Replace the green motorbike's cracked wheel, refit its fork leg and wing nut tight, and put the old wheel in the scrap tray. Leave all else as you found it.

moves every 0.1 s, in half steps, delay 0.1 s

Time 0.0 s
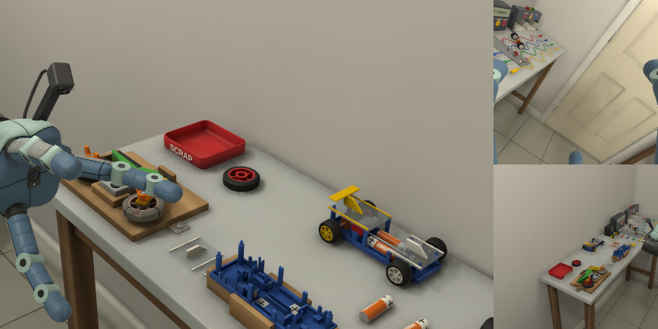C529 R475583367577511438438492422142t500418647i571541647m429541647e416499367

hold
B505502500
B517507500
B531514500
B541519500
B544520500
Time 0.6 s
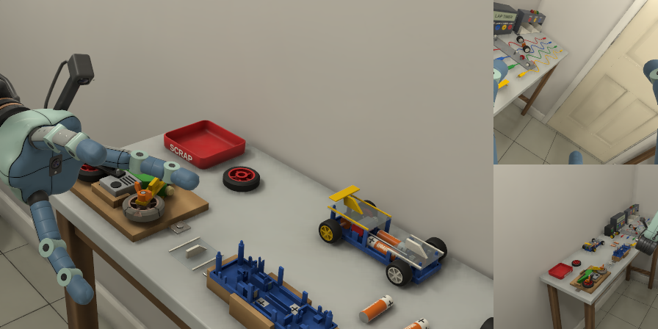C529 R480583375578511438438492422142t500418647i571541647m429541647e419499373

B538517500
B524510500
hold
hold
hold
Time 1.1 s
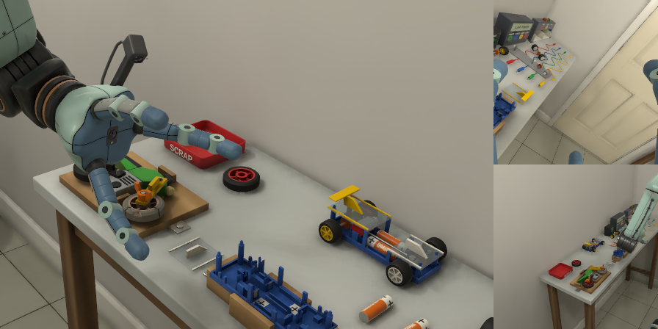C529 R488583389577511438438492422142t500418647i571541647m429541647e429499389

hold
hold
hold
hold
hold
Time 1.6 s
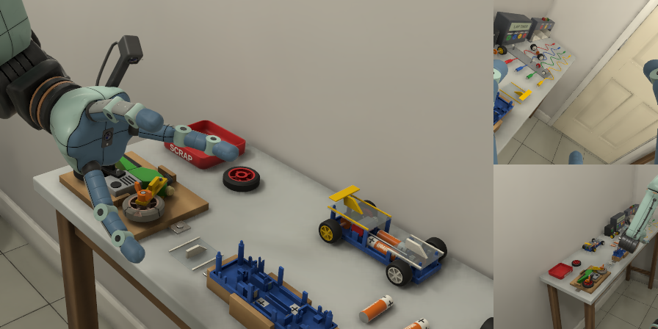C529 R488583388577511438438492422142t500418647i571541647m429541647e428499388

R496508499511504498500t500502500i498499500m502499500
R491516496524508498500t500512500i490494500m510494500
R487524493535512496500i490494500m510494500
R483530493542516493500t500510499i491495499m509495499
R482532494545520493500t500506499i491495499m509495499
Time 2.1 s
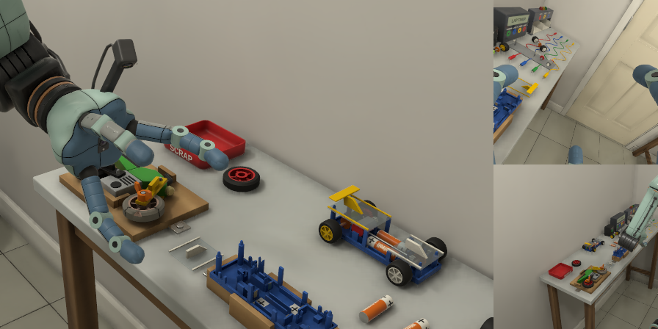C529 R485587387574522436433509426124t500430647i561535647m439535647e428499387

R482532497546522494500t500505500i490495500m510495500
R481532499547526492500t500505500i489494500m511494500
R480532500545526493500t500507500i489494500m511494500
R479532505546528491500t500508500i490494500m510494500
R478530506546530491500t500509500i490494500m510494500
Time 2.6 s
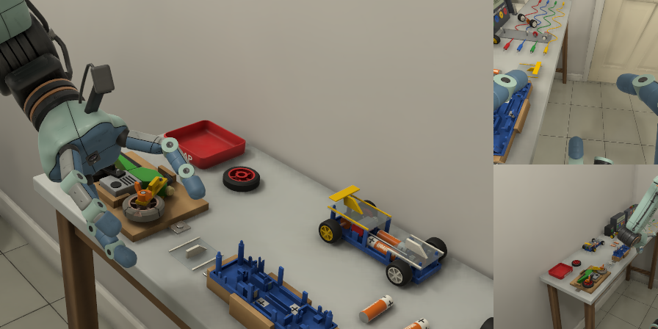C529 R480597387561545435421541454094t500440646i545527647m455526647e426497382

R477528511546532491500t500509500i490494500m510494500
R478528514546532491500t500509500i490494500m510494500
R479526519544534490500t500508500i490494500m510494500
R479524522543536492500t500512500i490494500m510494500
R478522526546538491500t500512500i490494500m510494500
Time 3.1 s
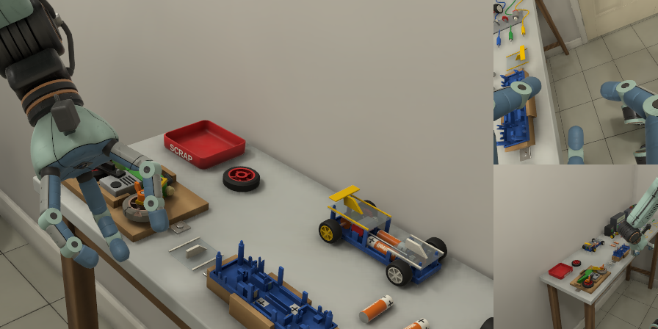C529 R473605391548566442419559501062t500454646i531518647m469518647e424495378

R477520528546538491500t500512500i490494500m510494500
R479516532543538492500t500512500i490494500m510494500
R481514533542540493500t500512500i495497500m505497500
R483512537542542493500t500512500i496498500m504498500
R484508540544544494500t500503499i495497498m505497498
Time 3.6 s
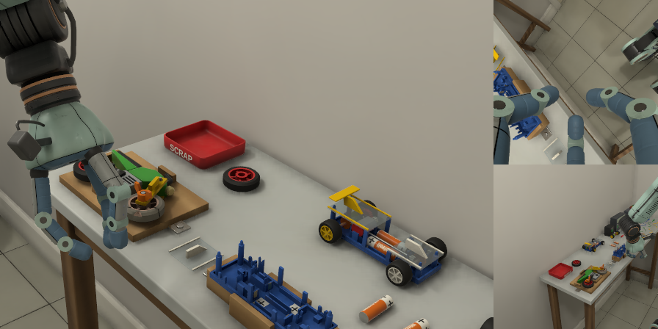C529 R467611399535584458434554553029t500474647i518510647m482510647e422494373

R484504543542546496500t500510495i483490491m517490491
R486502544542544496500t500503499i496498498m504498498
R490498545541544498500t500510497i492495495m508495495
R492496546541548498500t500513495i488493492m512493492
R495492548540548499500t500496502i506503503m494503503
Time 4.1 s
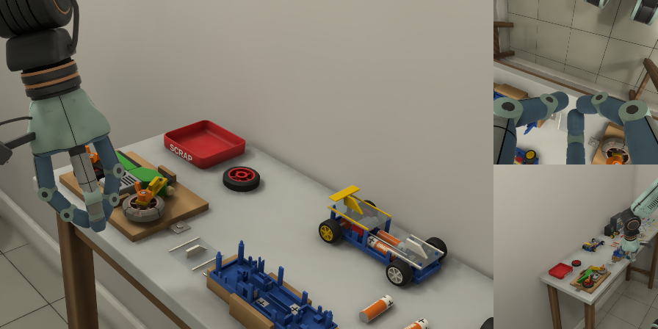C529 R463612412525595481468526591004t500485643i507504641m493504641e420492368

R496488549540546499500t500493505i510507506m490507506
R498482550540546502500
R498480550540548502500
R502476548539548504500
R505474548540548506500
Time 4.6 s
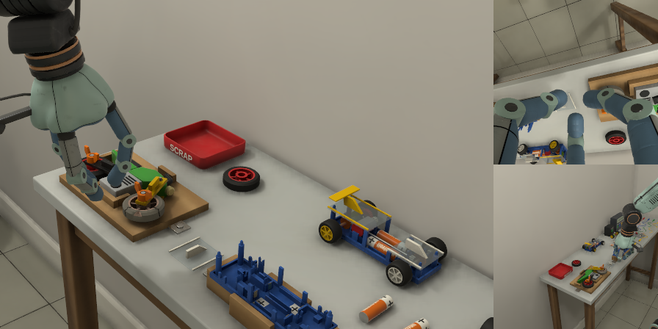C529 R462608427522597507513490599020t500481647i515509646m485509646e417492364

R506472546540546506500
R507472545539544508500
R506476536531536508500
R504482525521524505500
R502490514512512504500
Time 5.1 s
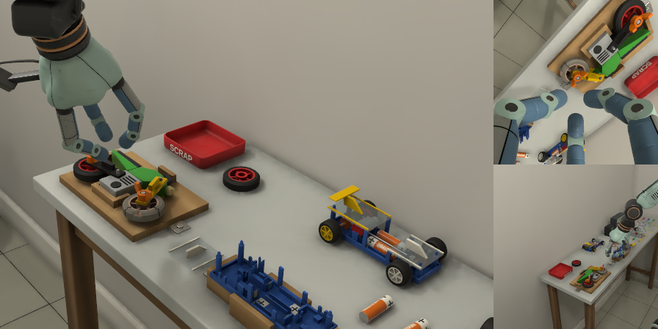C529 R463601439523593529550463578021t500481647i516509646m484509646e415491360

hold
hold
hold
hold
R503504502500518507500
R506510505500536517500
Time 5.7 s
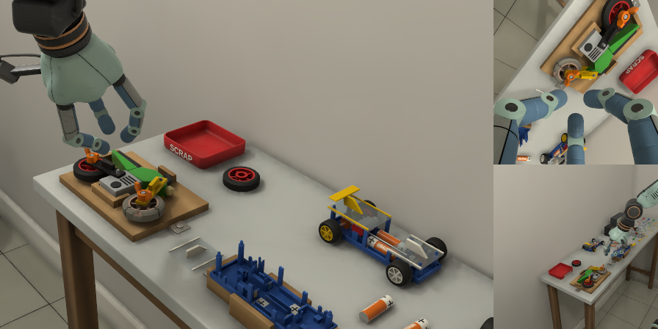C529 R464600440522592531555461574021t500481647i516509646m484509646e414491359

R510514510500554524500
R513516509501568530500
R515516511499576529500
R515516511497578528500
R516516512496578526500
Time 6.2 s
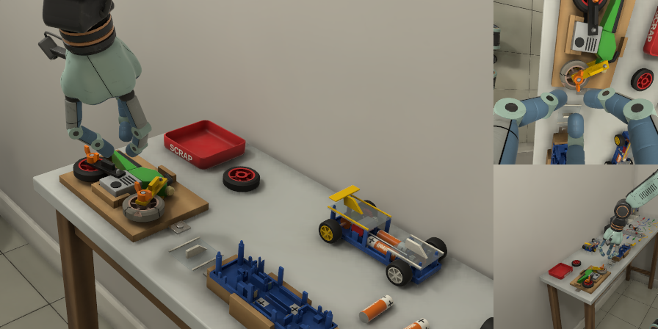C529 R467604442514597519594480529021t500481647i516509646m484509646e420492368

R516518512494580523500
R515518511492580521500
R513518509492582519500
R513522509492582514500
R510524507493584510500
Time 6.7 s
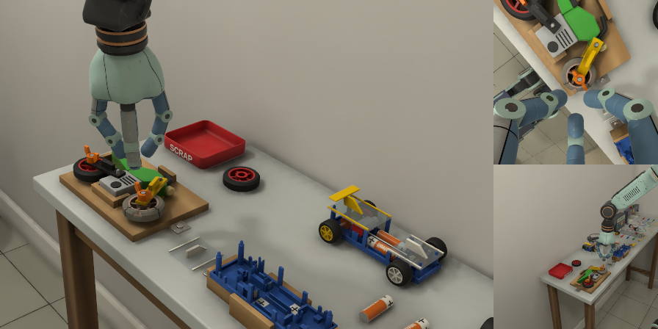C529 R470609444504600505590499456021t500481647i516509646m484509646e428497380

R508526506494586508500
R505526504496584505500
R503524502499566502500
R500518500500548500500
R498510499500526500500
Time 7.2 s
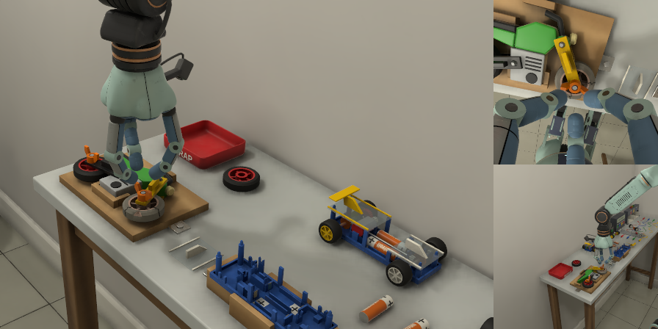C529 R472616445500600500539500408021t500481647i516509646m484509646e433501387

hold
hold
hold
R510508503500498500500
R519516504
R516520505
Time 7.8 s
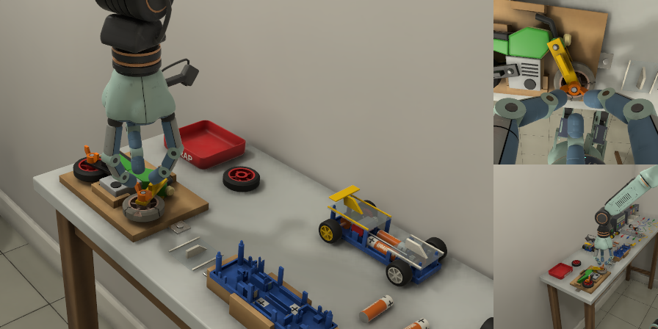C529 R472617445500600500532500405021t500481647i516509646m484509646e434501388

R506520502500494500500
R500514503500472500500
R499508504500446500500
R500502507500418500500
R500500507500400500500
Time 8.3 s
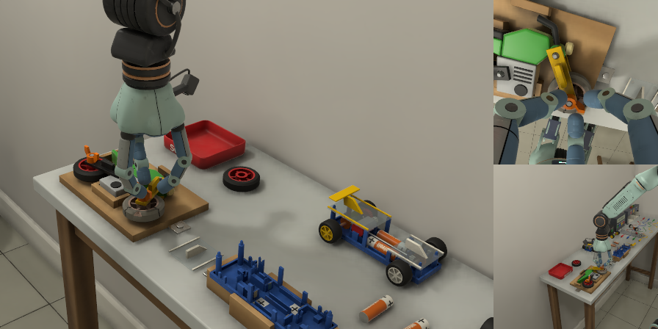C529 R474621447500600500551500414021t500481647i516509646m484509646e437503391

R497500508500394500500
R493500507500390500500m500501500
R491500506500390500500
R492500504500392500500
R493500503500390500500
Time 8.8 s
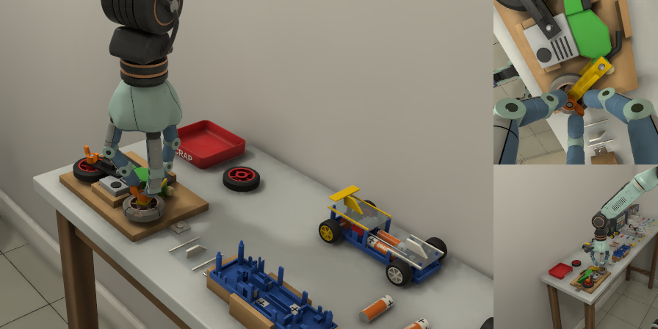C529 R473621448500600500600500495021t500481647i516509646m483510647e436504392

R492500501500392500500t500499499
R491500499500390500500
R492500497500390500500
R492500497500390500500
R494500495500392500500t500500501
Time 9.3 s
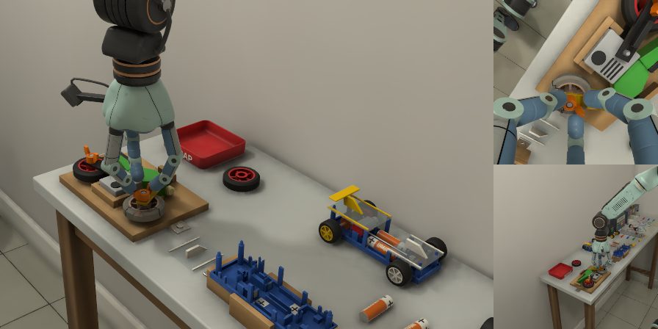C529 R471621448500600500555500583022t500481646i516509646m483510647e436503392

R495500494500390500500m501500500
R496500492500390500500
R499500492501390498500m502500499
R499500492501392498500
R500500493498390499500
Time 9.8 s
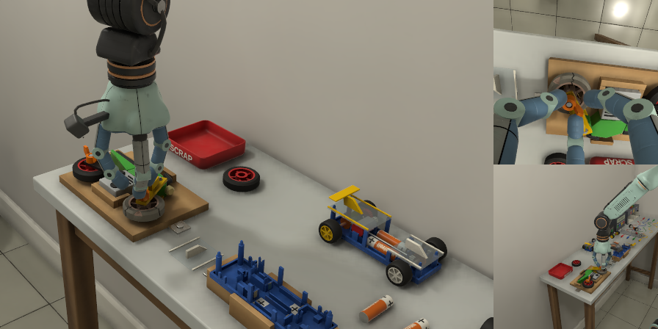C529 R470621447500600500457500591022t500481647i516509646m483510647e435502390

R503502492498392499500
R506502492500392500500
R506500492500392500500m501500500
R506500495498392499500
R507500497498394499500
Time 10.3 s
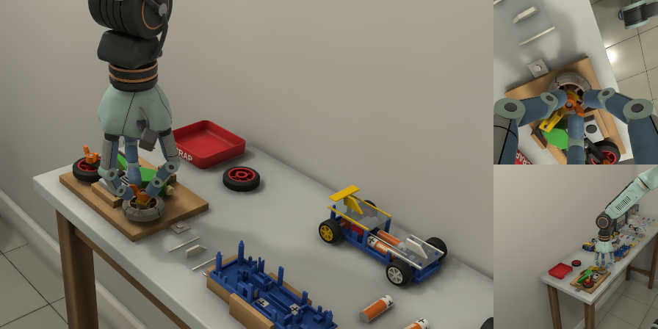C529 R471621445500600500401500510021t500481647i516509646m484510646e435502389

R507500497500408500500m501500500
R506500499500434500500
R500498500500488500500
R497496500500544500500
R494492501500584500500
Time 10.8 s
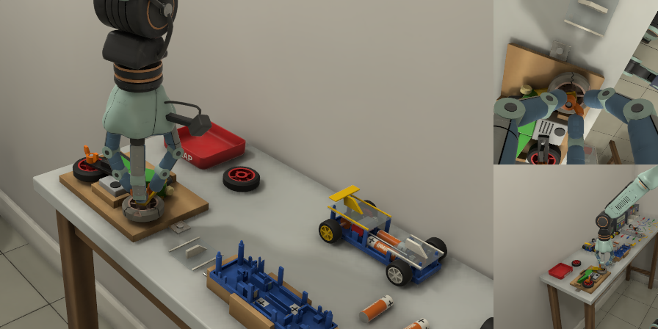C529 R472621444500600500414500449021t500481647i516509646m484509646e435502389

R490490503500602500500m499500500
R491490506500612500500
R493492507500612500500
R496494505502612501500
R498498503502614501500
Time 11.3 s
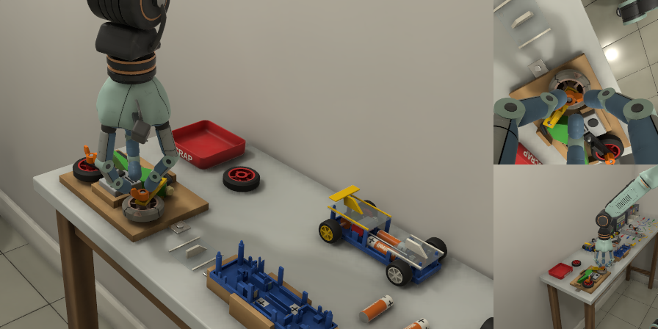C529 R470619445500600500407500538022t500481647i516509646m484510646e434501388

R499500504500614500500
R499500504499612502500
R499500504499610502500
R499500504500614500500
R499500504500612500500
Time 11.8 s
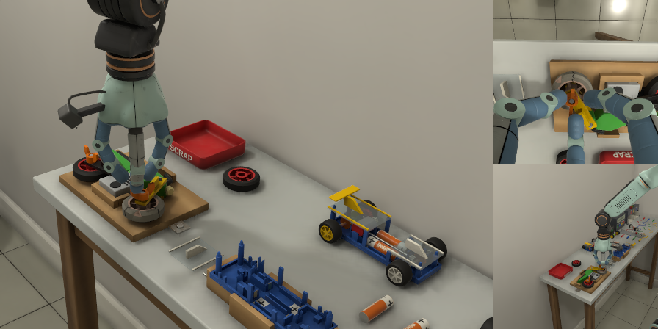C529 R470618446500600499488501599022t500481647i516509646m483510646e434501389

R502500504502612501500
R502500504502614501500
R500500503500612500500
R499500504500610500500
R502500504500614500500
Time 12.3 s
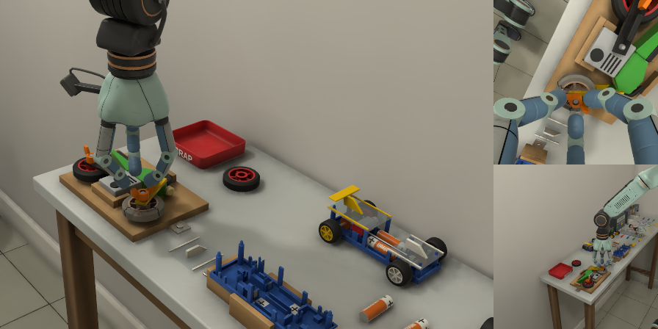C529 R470618447500600500581500559022t500481647i516509646m483510646e434502390

R502500504500614500500
R503500502502610501500
R503500502502612501500
R503500502500614500500
R503500502500614500500
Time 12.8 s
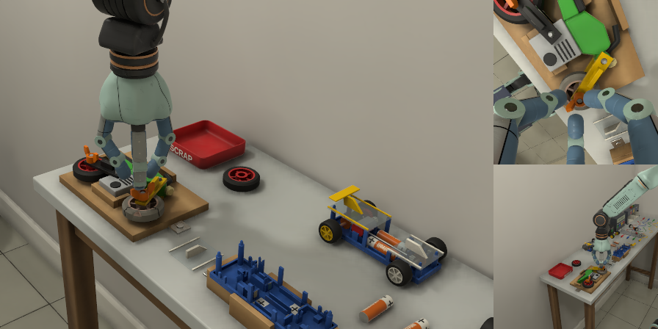C529 R470618448500600500591500459022t500481647i516509646m483510646e434502390

R503500502500612500500
R506500502500612500500
R508500503500608500500
R506508502500586500500
R506516499500560500500
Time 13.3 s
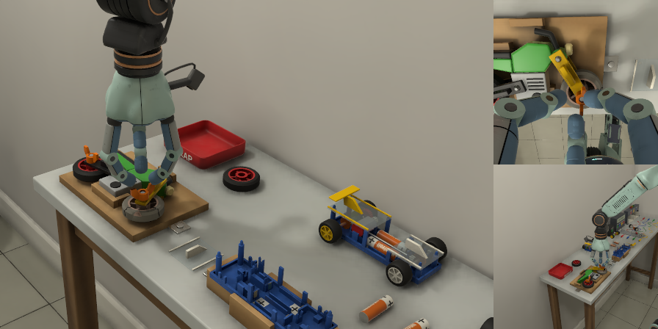C529 R472618449500600500510500400022t500481647i516509646m483510646e435503391

R503512500500532500500
hold
hold
hold
R498502499500472500500
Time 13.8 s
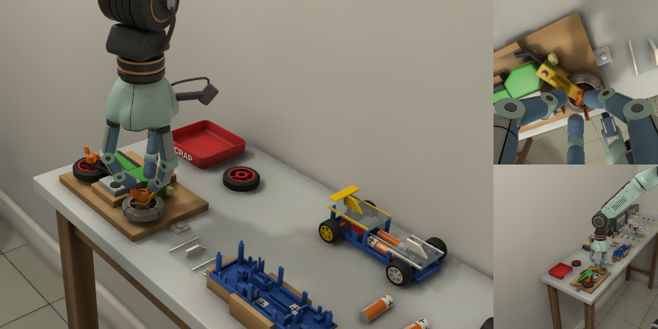C529 R473620449500600500481500402022t500481647i516509646m483510646e436503392

R496506499500440500500
R491504499500414500500
R491502499500398500500
R492500497500392500500
R494500495500388500500
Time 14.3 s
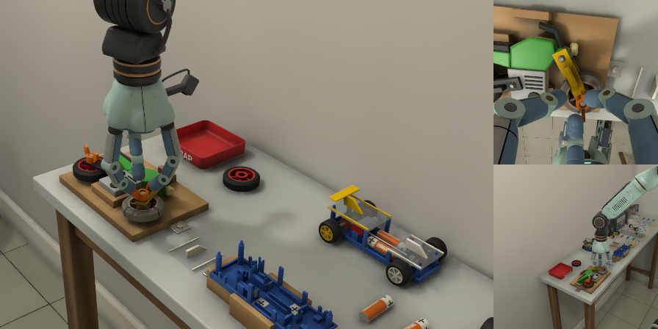C529 R471621449500600500539500408022t500481647i516510647m483509646e436503392

R493500493500388500500
R496500492500388500500
R497500490500388500500m501501501
R499500492500390500500
R501500491500388500500i500499500
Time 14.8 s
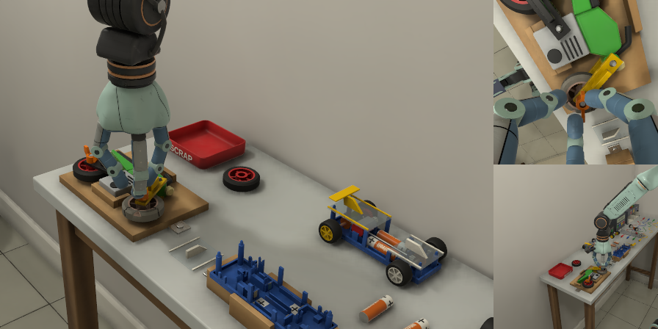C529 R470621447500600500599500487022t500481647i517510647m483509646e435502390

R504500491500390500500
R506500492500388500500
R505502494500388500500
R506502495500390497500
R508500496500388497500
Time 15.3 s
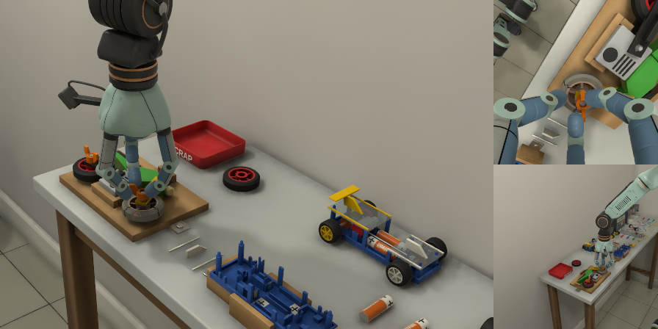C529 R471621444500600500560500580022t500481647i517510647m484509647e435502389

R508500499500388500500m500501499
R509500501500388500500
R509500501498388499500
R508500503498390499500i499499499
R508500506500390500500m500501500
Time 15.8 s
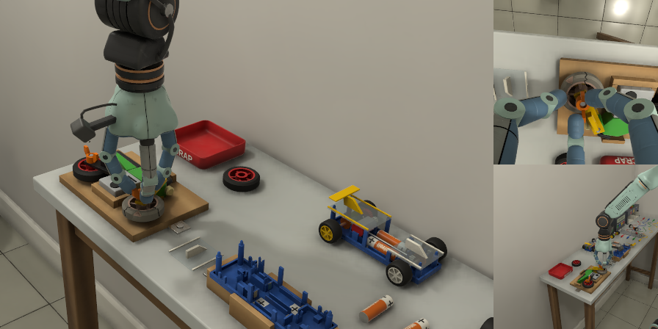C529 R473621444500600500460500592022t500481647i517510647m484510646e435502390

R507500507500390500500
R504500508501388498500
R501500508501388498500
R501500508498388499500
R500500507498394499500
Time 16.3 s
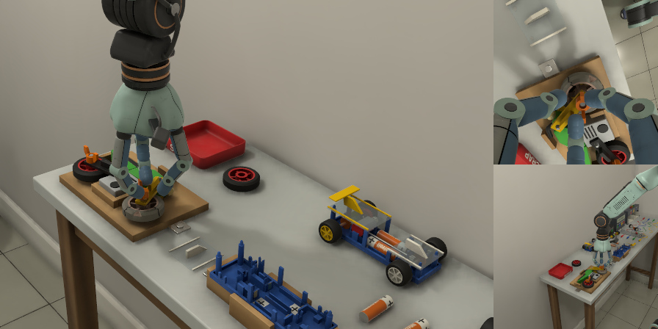C529 R474621446500600500401500511022t500481647i516509646m483510646e436503391

R497498508500410500500
R496498505500434500500
R500498500500488500500m500500501
R502494497500542500500i500500501
R502490494502582501500
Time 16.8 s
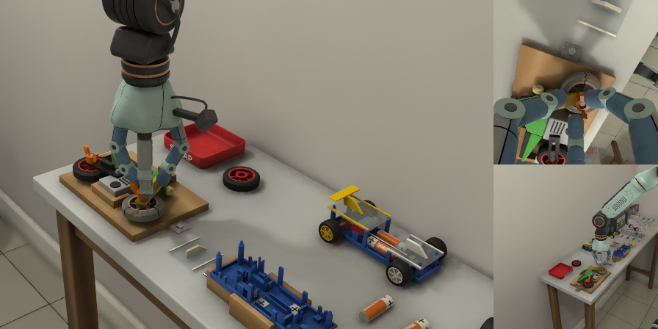C529 R474621448500600500414500449022t500481647i516509646m483510647e436504392

R501490491502604501500m501500500
R500490490500610500500
R499490492500614500500
R497494493500612500500
R498498496499612502500
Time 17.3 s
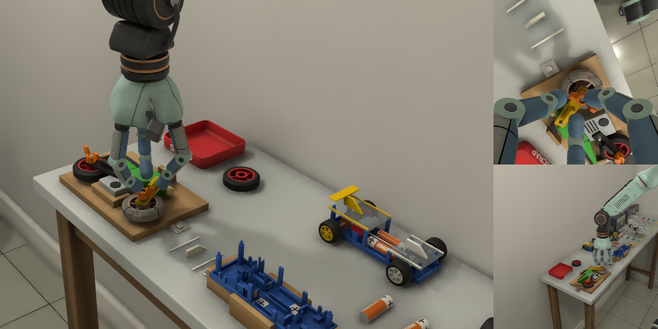C529 R474618445500600500407500538022t500481647i517509647m484510647e435502389

R497500498499610502500
R497500498500612500500
R497500498500612500500
R497500498502612501500
R497502498502612501500
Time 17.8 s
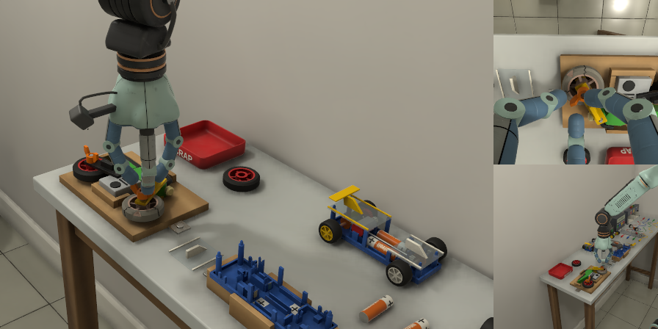C529 R473618444500600500488500599022t500481647i517509647m484510647e435501388

R497500498500614500500
R496500499499612502500
R496500499502614501500
R497500500500612500500
R496498499500612500500
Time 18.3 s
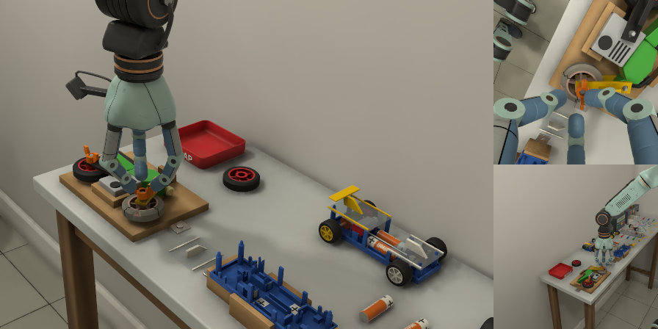C529 R472618444500600500581500559022t500481647i517509647m484510647e434501388

R496500499502614501500
R496500499502612501500
R496500502500612500500
R496500502500612500500
R496500502500612500500
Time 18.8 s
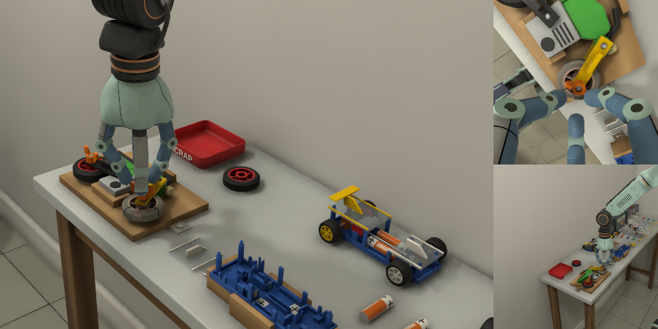C529 R471618444500600500591500458022t500481647i517509647m484510647e434501388

R496500502502612501500
R495500504502612501500
R494502505499608502500
R496508505499586502500
R499516504500560500500
